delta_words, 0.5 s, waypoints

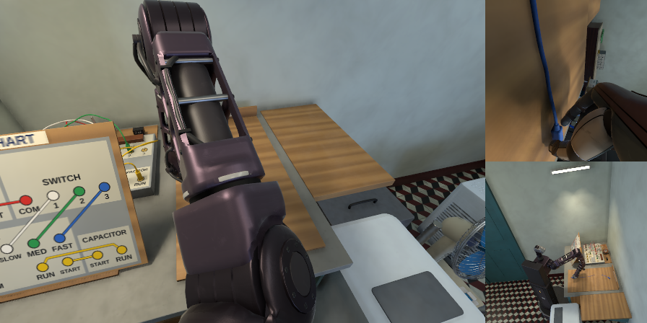R -22 463 268, 11 66 -74, 99 1 16, 11, tips 13 22 104, 13 57 105, 5 36 63, -9 33 55, -18 33 50. Base. Head -80 42. Camera 485, 0 67 74, 100 0 0

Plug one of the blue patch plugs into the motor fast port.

R down 1 tipaway 0 close 8t500505500i501494500m500500500r500501501l500500500 B500500500
